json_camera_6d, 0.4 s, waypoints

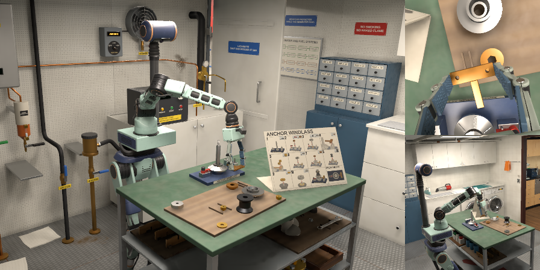R 168 142 1914, 13 98 13, -68 18 -71, 80. Base. Camera 1640, 3 -96 -28
{"arm": {"position": [0.168, 0.142, 1.914], "rotation": [0.722, -0.004, -0.692, -0.680, 0.180, -0.711], "gripper": 0.080}, "base": [0.000, 0.000, 0.000]}

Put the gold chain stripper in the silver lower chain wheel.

{"arm": {"position": [0.195, 0.112, 1.975], "rotation": [0.937, -0.095, -0.337, -0.304, 0.255, -0.918], "gripper": 0.070}, "base": [0.000, 0.000, 0.000]}
